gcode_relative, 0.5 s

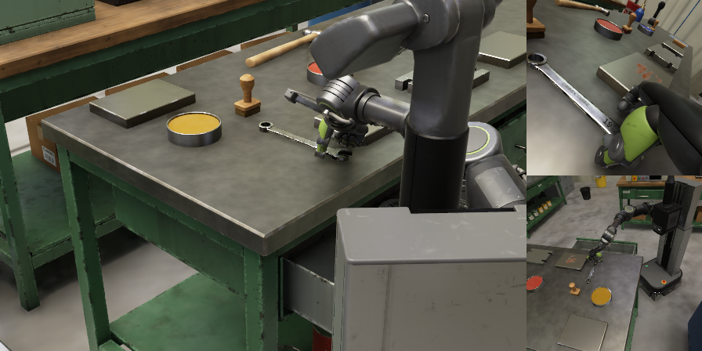R 702 42 826, 18 24 -95, 87 -50 4, 29, tips 18 20 98, 19 80 98, 6 50 71, -12 46 64, -26 44 58. Camera -653 189 1505, 88 -1 -48, -2 -100 -1

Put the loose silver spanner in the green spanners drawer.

G91 G1 X-0.8 Y0.0 Z-4.4 A0.0 B0.0 C0.0 S28.8
